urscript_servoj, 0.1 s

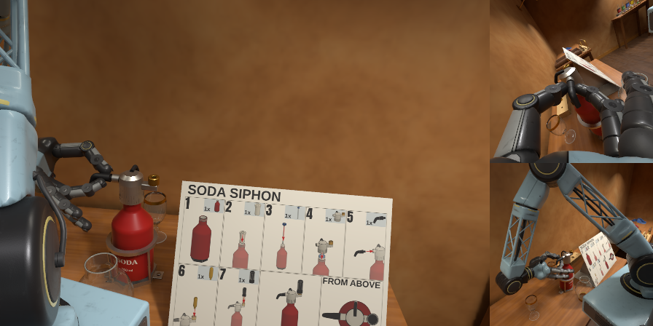R joints -34 44 19 120 -52 105 -62, 448 146 250, 13 -99 -9, -84 -6 -54, 9, tips 0 -17 175, 30 98 175, 0 15 177, -30 99 175. Torso joints 522. Camera -153 -309 632, 88 22 -43, 27 -96 7
servoj([-0.5944, 0.7686, 0.3289, 2.0989, -0.9075, 1.8413, -1.0837])
rq_move(240)
set_thumb([0.000, -0.017, 0.175])
set_index([0.030, 0.098, 0.175])
set_middle([0.000, 0.015, 0.177])
set_ring([-0.030, 0.099, 0.175])
set_torso([0.522])

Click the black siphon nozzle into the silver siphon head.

servoj([-0.6158, 0.7509, 0.2896, 2.1122, -0.9067, 1.8078, -1.1086])
rq_move(255)
set_thumb([0.000, 0.004, 0.165])
set_middle([0.000, -0.018, 0.160])
set_ring([-0.030, 0.098, 0.175])
set_torso([0.521])
